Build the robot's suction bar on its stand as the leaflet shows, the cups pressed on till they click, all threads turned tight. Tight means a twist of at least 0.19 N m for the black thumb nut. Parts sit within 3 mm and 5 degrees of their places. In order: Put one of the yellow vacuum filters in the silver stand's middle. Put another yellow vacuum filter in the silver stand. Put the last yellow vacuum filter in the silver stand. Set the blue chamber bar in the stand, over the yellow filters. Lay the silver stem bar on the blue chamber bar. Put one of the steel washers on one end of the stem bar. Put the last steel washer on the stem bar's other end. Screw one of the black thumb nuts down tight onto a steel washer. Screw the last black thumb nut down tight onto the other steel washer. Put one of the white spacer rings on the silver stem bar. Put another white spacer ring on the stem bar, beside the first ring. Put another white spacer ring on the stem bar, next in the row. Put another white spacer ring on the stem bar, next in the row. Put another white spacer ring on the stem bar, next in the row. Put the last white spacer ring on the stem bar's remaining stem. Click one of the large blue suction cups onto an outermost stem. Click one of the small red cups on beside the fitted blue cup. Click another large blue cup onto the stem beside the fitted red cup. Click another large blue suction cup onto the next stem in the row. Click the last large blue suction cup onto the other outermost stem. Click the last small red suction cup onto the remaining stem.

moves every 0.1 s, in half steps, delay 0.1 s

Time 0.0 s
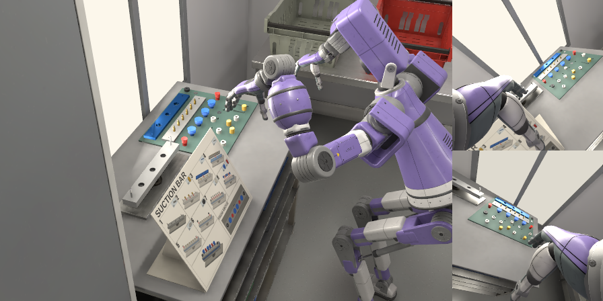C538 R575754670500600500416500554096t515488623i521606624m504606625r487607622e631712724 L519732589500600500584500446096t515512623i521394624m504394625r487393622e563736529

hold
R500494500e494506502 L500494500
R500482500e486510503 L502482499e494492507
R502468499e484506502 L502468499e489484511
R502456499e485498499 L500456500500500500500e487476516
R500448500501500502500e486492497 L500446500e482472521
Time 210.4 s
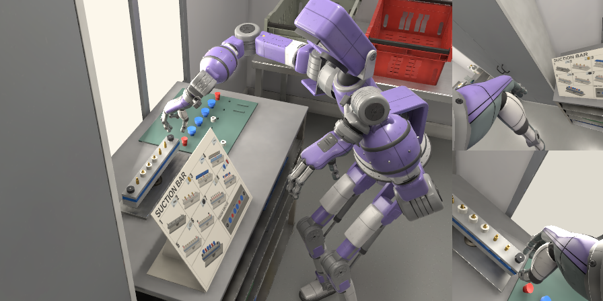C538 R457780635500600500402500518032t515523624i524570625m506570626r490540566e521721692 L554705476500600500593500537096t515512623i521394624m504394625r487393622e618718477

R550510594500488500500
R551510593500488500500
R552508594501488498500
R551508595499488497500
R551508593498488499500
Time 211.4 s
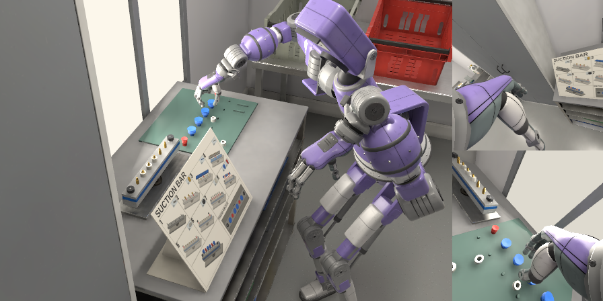C538 R485786686499600500400499495032t515523624i524570625m506570626r490540566e572723722 L554705476500600500593500537096t515512623i521394624m504394625r487393622e618718477

R522566542e516500501
R509556518e496502499
R503538507e493504500
R500522500
R500512500
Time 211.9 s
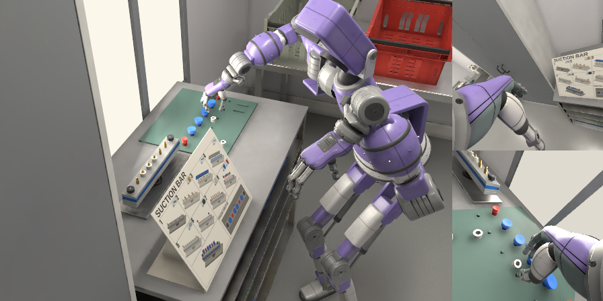C538 R489799694500600500400500492032t515523624i524570625m506570626r490540566e577723723 L554705476500600500593500537096t515512623i521394624m504394625r487393622e618717477

hold
hold
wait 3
R495512497
R493524493
R491530492
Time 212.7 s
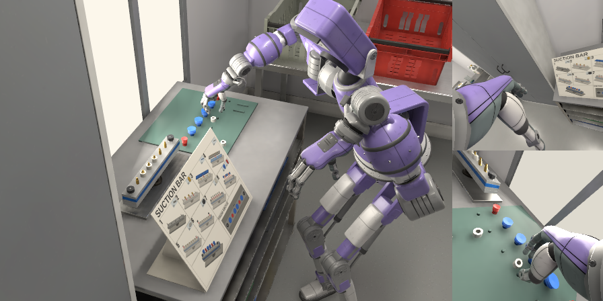C538 R489801693500600500400500492032t515523624i524570625m506570626r490540566e576723722 L554705476500600500593500537096t515512623i521394624m504394625r487393622e618717477

R493528495t500502500i500498500m500497500
R497526498t500505500i500496500m500495500
R500522500m500495500
R500512500t500504500i500496500m500495500
R500504500t500504500i500496500m500495500
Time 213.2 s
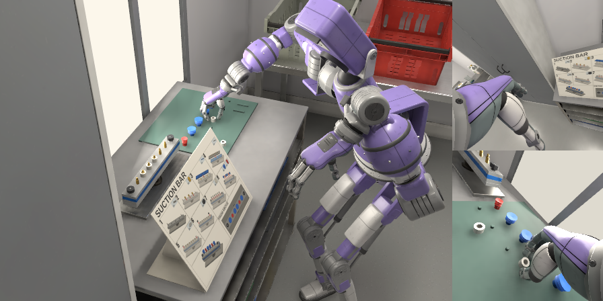C538 R487809692500600500400500492024t515527624i524567625m506566626r490540566e571724722 L554705476500600500593500537096t515512623i521394624m504394625r487393622e618717477

Rt500504500i500496500m500495500
Rt500504500i500496500m500494500
Rt500504500i500496500m500494499
Rt500499500i500495500m500499499
Rt500504499i499499500m500498499
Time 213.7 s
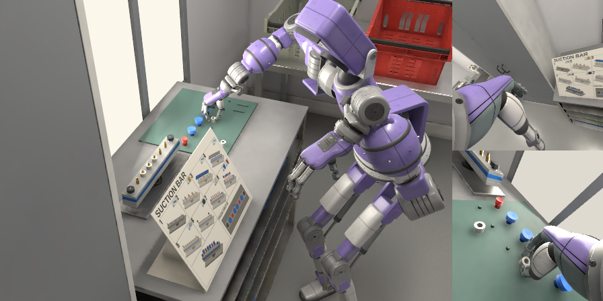C538 R487809692500600500400500492014t515531625i524562625m506559626r490540566e571724722 L554705476500600500593500537096t515512623i521394624m504394625r487393622e618717477

Rt501509497i499498499m500497498r500500498
R500498500r500500497
R500480500r500500497
R498458499i499496499m500496499r500500497
R497432493498504499500i499495499m500495499r500500497e525494502
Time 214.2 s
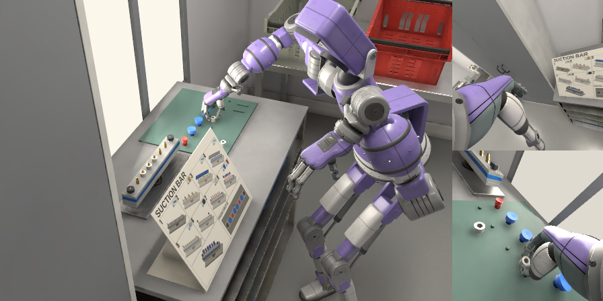C538 R487807692500600500400500493013t515533624i524562626m506559625r490540563e572724722 L554705476500600500593500537096t515512623i521394624m504394625r487393622e618717477

R493412488498508499500r500500497e525498502
R483408469500510500500t500508498i499495498m500495498r500500497
R469418445500512500500t500510498i499495498r500501497
R456444422500514500500t500511497i499495498m500495497
R450468410500514500500t501512497m500495498r500501498
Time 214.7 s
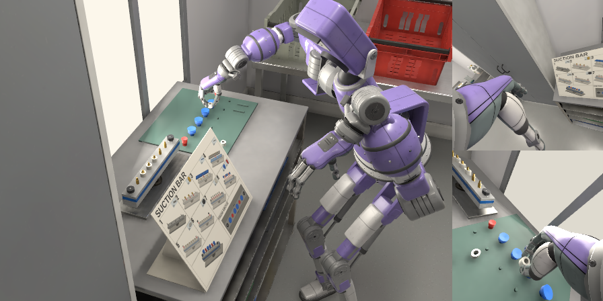C538 R484786686500600500400500500013t515532624i524561625m506558625r490540558e573723722 L554705476500600500593500538096t515512623i521394624m504394625r487393622e618717477

R446482405500514500500r500501499
R444488404500514500500
R444490401500514500500r500501499
R445490402500514500500
R447490404502512501500
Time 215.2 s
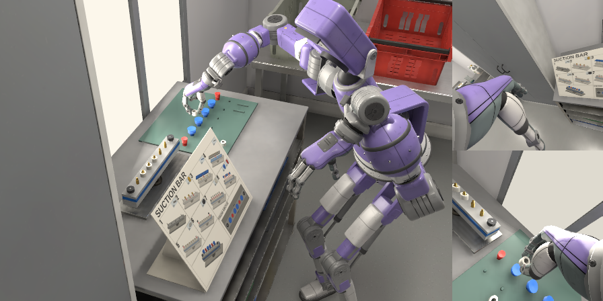C538 R470781661500600499401500513012t515533624i524562625m507559626r490542556e545722713 L554705476500600500593500538096t515512623i521394624m504394625r487393622e618717477

R447490404502512501500e406488424
R445490402500514500500e410484412
R445488402500514500500
R447490401500514500500
R447492404501512503500
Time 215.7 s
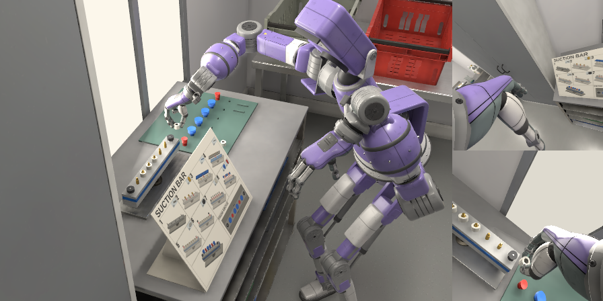C538 R455778635501600500403501525012t515533624i524562625m507559626r490543556e521719691 L554705476500600500593500538096t515512623i521394624m504394625r487393622e618717477

R450498410499512502500
R456506422500510500500e463500409
R472514449
R487520479
R498520496
